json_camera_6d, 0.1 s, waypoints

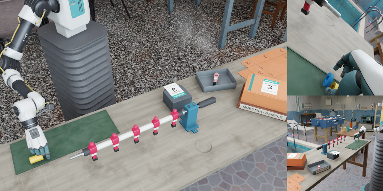R -441 254 1239, 2 74 67, 49 58 -65, 29, tips 15 16 124, 15 77 126, 6 44 74, -10 40 66, -21 39 60. Base. Camera 1060, -2 -74 -67
{"arm": {"position": [-0.441, 0.254, 1.239], "rotation": [0.871, -0.343, 0.353, 0.492, 0.578, -0.652], "gripper": 0.029, "thumb": [0.015, 0.016, 0.124], "index": [0.015, 0.077, 0.126], "middle": [0.006, 0.044, 0.074], "ring": [-0.010, 0.040, 0.066], "little": [-0.021, 0.039, 0.060]}, "base": [0.000, 0.000, 0.000]}

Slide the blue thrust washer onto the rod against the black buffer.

{"arm": {"position": [-0.440, 0.268, 1.251], "rotation": [0.871, -0.341, 0.353, 0.490, 0.576, -0.654], "gripper": 0.021, "thumb": [0.015, 0.022, 0.124], "index": [0.015, 0.070, 0.126], "middle": [0.007, 0.044, 0.074], "ring": [-0.011, 0.040, 0.066], "little": [-0.021, 0.039, 0.060]}, "base": [0.000, 0.000, 0.000]}
